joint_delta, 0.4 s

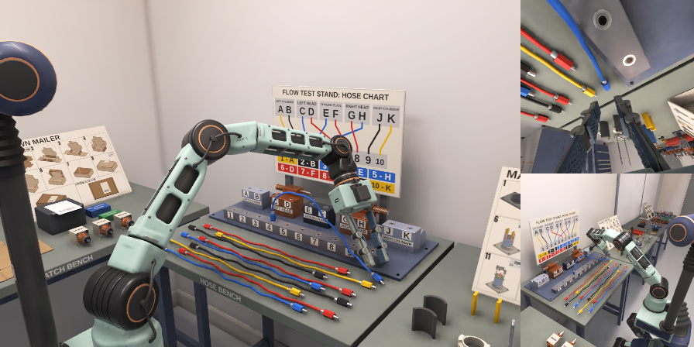R joints -10 43 -37 71 -13 76 -83, 545 -267 68, -23 -55 -80, 92 -39 0, 29. Torso joints 138. Base. Camera -340 -709 572, 71 64 -29, 66 -75 -4

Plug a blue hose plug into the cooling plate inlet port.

R493513510537491445508493 B500500500
